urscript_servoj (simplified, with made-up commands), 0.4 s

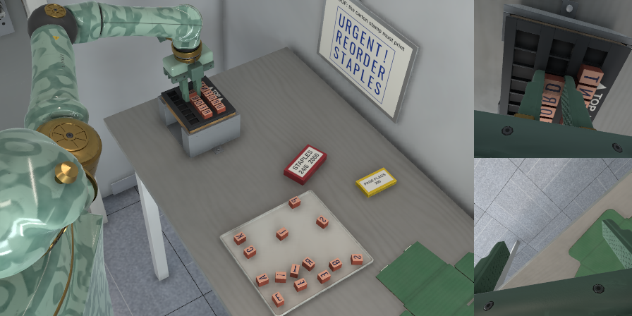R joints 122 48 -101 107 -110 112 -159, 468 -228 262, 0 0 -100, 0 100 0, 110. L joints 80 112 -90 87 123 -85 -58, 235 688 105, 2 0 -100, 83 55 1, 21. Torso joints 289. Base. Camera 365 -373 1066, -1 66 -75, 100 2 0
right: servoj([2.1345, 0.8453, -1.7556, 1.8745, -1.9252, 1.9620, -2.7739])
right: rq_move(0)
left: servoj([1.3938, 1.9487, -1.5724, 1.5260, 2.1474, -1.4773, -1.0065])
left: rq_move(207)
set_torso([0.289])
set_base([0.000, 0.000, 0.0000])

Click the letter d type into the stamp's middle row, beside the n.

right: servoj([2.1362, 0.8455, -1.7545, 1.8781, -1.9251, 1.9632, -2.7710])
left: servoj([1.3942, 1.9555, -1.5882, 1.5202, 2.1532, -1.4685, -1.0256])
left: rq_move(255)
set_base([0.000, 0.000, 0.0001])
